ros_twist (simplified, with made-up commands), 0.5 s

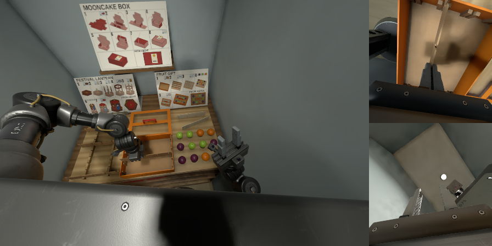R 285 -108 528, 18 30 94, -56 82 -15, 40. L 349 268 123, 1 -4 -100, 98 18 0, 2. Base. Camera 120 5 829, 56 3 -83, 5 -100 0

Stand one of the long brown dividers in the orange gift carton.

right_twist: {linear: {x: 0.000, y: 0.000, z: 0.000}, angular: {x: 0.00, y: 0.00, z: 0.00}}
right_gripper: {position: 0.040}
left_twist: {linear: {x: 0.002, y: -0.005, z: -0.087}, angular: {x: 0.05, y: 0.02, z: 0.00}}
left_gripper: {position: 0.000}
cmd_vel: {linear: {x: 0.000, y: 0.000}, angular: {z: 0.000}}
